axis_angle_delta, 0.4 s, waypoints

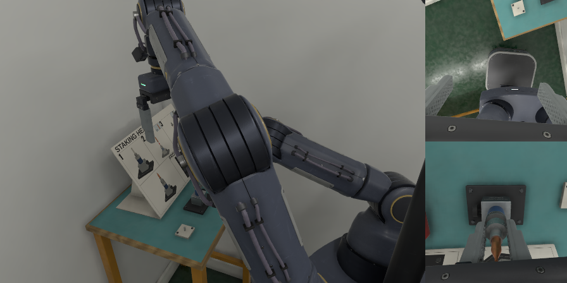R 628 -34 104, 0 0 -100, -49 87 0, 25. L 410 177 464, 0 0 -100, 0 -100 0, 110. Base. Camera -82 493 736, 67 -57 -47, -67 -74 -5

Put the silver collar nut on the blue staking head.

right position: 0.1 0.1 -0.1; rotation: -0.01 0.01 1.00 11.3; gripper: 3.6
left position: 0.0 0.0 0.0; rotation: 0.09 -1.00 -0.03 0.1
base: 0.0 0.0 0.0
